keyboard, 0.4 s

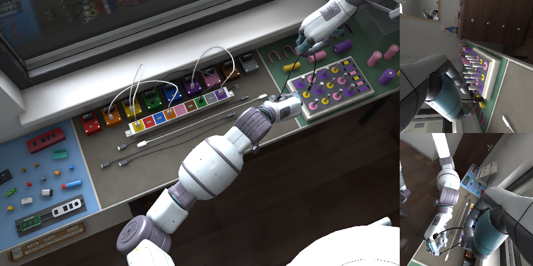R 290 876 577, 0 100 0, -92 0 -39, 0, tips 24 49 134, 28 65 136, 9 56 79. L 266 1163 584, 2 66 75, -99 13 -9, 13, tips 21 -34 153, 23 -82 155, 9 -54 93. Base. Camera 1299, 0 93 37, 100 0 0

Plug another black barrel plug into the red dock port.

L> d4 f7 w8 x9 thumb 0 -6 0 index 0 5 0
